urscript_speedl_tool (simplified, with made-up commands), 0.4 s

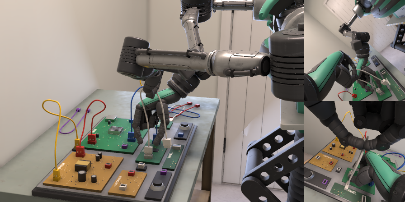R -7 442 1001, -9 92 -37, -97 0 24, 14, tips 16 27 124, 15 66 125, 7 44 65, -10 42 58, -22 41 53. L 6 316 995, -2 87 49, -28 46 -84, 0, tips 17 -40 107, 19 -52 109, 7 -45 63, -10 -43 56, -22 -42 51. Base. Camera 514, 0 32 95, 100 0 0

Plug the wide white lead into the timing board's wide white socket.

right: speedl(in_tool([0.000, 0.000, 0.000, 0.00, 0.00, 0.00]), a=5)
right: rq_move(231)
right: set_thumb([-0.003, 0.010, 0.000])
right: set_index([-0.002, -0.012, 0.000])
right: set_middle([-0.003, 0.000, 0.013])
right: set_ring([0.000, -0.006, 0.014])
right: set_little([0.001, -0.001, 0.009])
left: speedl(in_tool([0.000, 0.000, 0.000, 0.00, 0.00, 0.00]), a=5)
left: rq_move(255)
left: set_thumb([0.000, 0.000, 0.000])
left: set_index([0.000, 0.000, 0.000])
left: set_middle([0.000, 0.000, 0.000])
left: set_ring([0.000, 0.000, 0.000])
left: set_little([0.000, 0.000, 0.000])
set_base([0.000, 0.000, 0.000])
